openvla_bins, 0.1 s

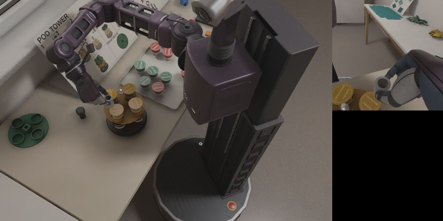R -190 -38 961, 47 36 81, 29 80 -53, 12, tips 13 22 104, 13 55 105, 6 37 53, -8 34 48, -18 34 44. Base. Camera 999, 0 -55 -83

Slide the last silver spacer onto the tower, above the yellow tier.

132 121 128 128 126 124 0 128 128 128 128 128 128 128 128 128 128 128 128 128 128 128 128 128 128
